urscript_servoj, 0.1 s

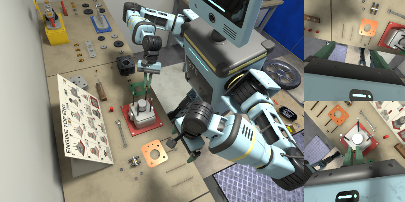R joints 115 37 -85 129 -96 70 35, 385 -34 227, 23 41 -88, 87 -49 0, 10. L joints 134 66 -94 116 -72 102 -128, 397 330 289, 0 0 -100, 0 -100 0, 110. Torso joints 466. Base. Camera 653 505 920, -30 -51 -81, -91 39 8
servoj([2.0116, 0.6388, -1.4893, 2.2595, -1.6801, 1.2236, 0.6154]) # right
rq_move(232) # right
servoj([2.3423, 1.1593, -1.6445, 2.0303, -1.2640, 1.7862, -2.2393]) # left
rq_move(0) # left
set_torso([0.466])
set_base([0.000, 0.000, 0.0000])

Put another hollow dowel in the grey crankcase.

servoj([2.0017, 0.6401, -1.4958, 2.2635, -1.6961, 1.2190, 0.6187]) # right
rq_move(255) # right
